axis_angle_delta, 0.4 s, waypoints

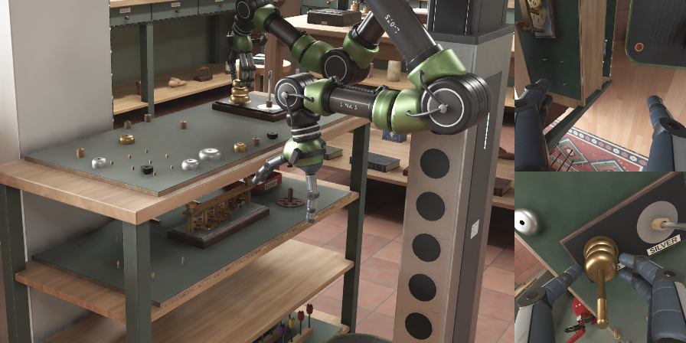R 660 -305 103, 0 0 -100, -89 46 0, 49, tips 0 -33 145, 12 33 146, -12 32 147. L 176 216 -8, 39 -2 -92, -92 5 -39, 126, tips 0 75 145, 12 -74 147, -12 -74 147. Base. Camera -638 1573 565, 52 -80 -31, -83 -55 3

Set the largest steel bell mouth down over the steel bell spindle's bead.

right position: -0.4 0.8 1.9; rotation: -0.60 -0.17 -0.78 0.2; gripper: 6.0; thumb: 0.0 -0.6 0.0; index: 0.0 0.5 0.0; middle: 0.0 0.6 0.0
left position: 0.0 0.0 0.0; rotation: 0.35 -0.94 -0.05 0.2
base: 0.0 0.0 0.0
